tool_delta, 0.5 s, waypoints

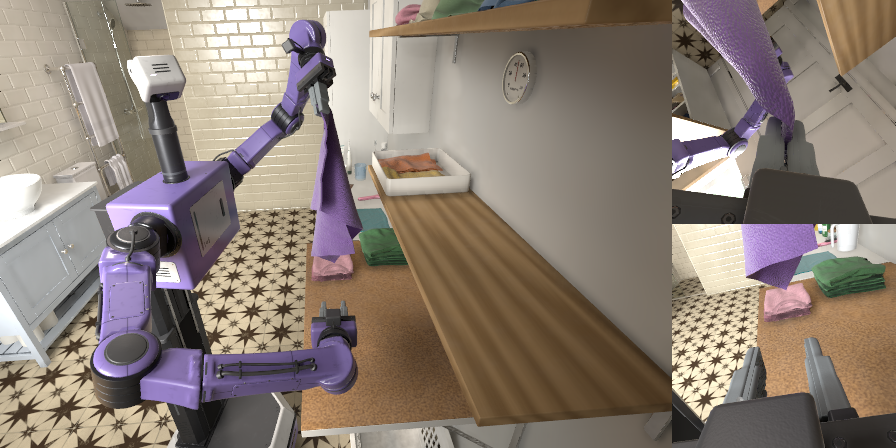R -25 570 635, -2 21 98, 100 0 2, 36. L -40 147 864, 15 74 -65, 69 -55 -46, 7. Base. Camera 1647, -2 47 88, 100 3 0

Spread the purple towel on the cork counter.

R500500500 L500500500500500500498 B500500500
